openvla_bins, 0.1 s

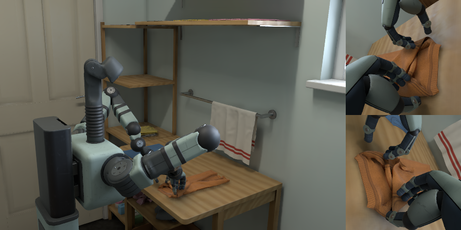R 16 328 1475, 2 95 32, 33 -31 89, 30, tips 12 18 105, 18 61 105, 3 61 105, -11 61 102. L -51 303 1555, 8 97 24, -99 5 14, 30, tips 12 -18 104, 17 -60 105, 4 -60 105, -11 -61 102. Base. Camera 726, 1 -97 -25

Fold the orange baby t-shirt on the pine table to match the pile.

128 129 128 128 128 128 94 128 128 128 128 128 128 128 128 128 128 128 128 129 130 128 128 128 128 94 128 128 128 128 128 128 128 128 128 128 128 128 128 128 128
